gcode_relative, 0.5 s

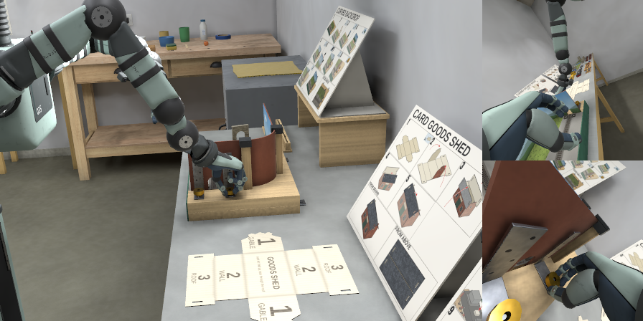R 563 -86 66, 8 8 -99, 93 37 10, 13, tips 15 25 104, 19 55 106, 4 46 102, -8 36 47. L 386 140 192, -6 -44 -90, -54 77 -34, 39, tips 13 -13 105, 20 -65 106, 5 -65 106, -8 -34 56. Base. Camera 548 -1292 590, 3 94 -35, 100 -5 -5

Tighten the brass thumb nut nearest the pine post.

T1 G91 G1 X0.0 Y0.0 Z0.0 A-0.2 B0.3 C0.2 S17.6
T1 M100 (thumb) -5.2 -21.8 7.4
T1 M100 (index) -0.6 15.9 5.2
T1 M100 (middle) -0.2 4.3 0.1
T2 G91 G1 X0.0 Y0.3 Z0.0
